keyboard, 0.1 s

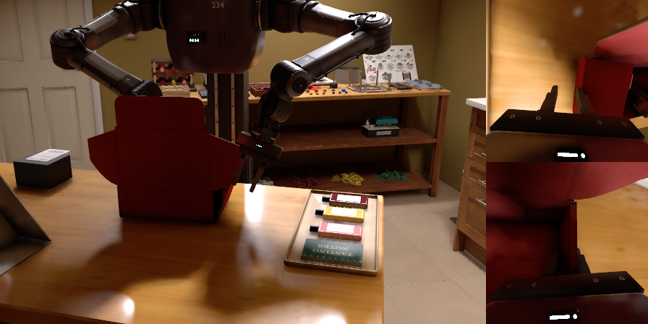R -302 507 1257, -28 88 -40, -96 -26 9, 27. L 1 451 1204, -37 92 -13, -92 -35 16, 35. Base. Camera 1445, 0 31 95, 100 0 0

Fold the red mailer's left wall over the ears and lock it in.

R> x1 L> a6 r2 w2 i1 j6
